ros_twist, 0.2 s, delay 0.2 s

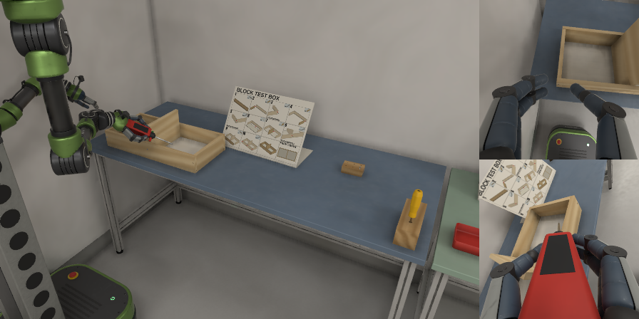R 502 -122 179, 56 -60 -57, -82 -33 -47, 35, tips 0 -26 144, 12 26 146, -12 26 146. L 506 202 236, 66 4 -75, 4 -100 -2, 34, tips 0 26 145, 12 -25 147, -12 -25 147. Base. Camera -564 -1233 905, 74 44 -50, 51 -86 -1

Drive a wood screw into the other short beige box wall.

right_twist: {linear: {x: 0.132, y: -0.214, z: 0.059}, angular: {x: 0.69, y: 0.10, z: -0.74}}
right_gripper: {position: 0.020}
right_thumb: {thumb_x: 0.000, thumb_y: 0.000, thumb_z: 0.000}
right_index: {index_x: 0.000, index_y: 0.000, index_z: 0.000}
right_middle: {middle_x: 0.000, middle_y: 0.000, middle_z: 0.000}
left_twist: {linear: {x: 0.000, y: 0.000, z: 0.000}, angular: {x: 0.00, y: 0.00, z: 0.00}}
left_gripper: {position: 0.034}
left_thumb: {thumb_x: 0.000, thumb_y: 0.000, thumb_z: 0.000}
left_index: {index_x: 0.000, index_y: 0.000, index_z: 0.000}
left_middle: {middle_x: 0.000, middle_y: 0.000, middle_z: 0.000}
cmd_vel: {linear: {x: 0.000, y: 0.000}, angular: {z: 0.00}}
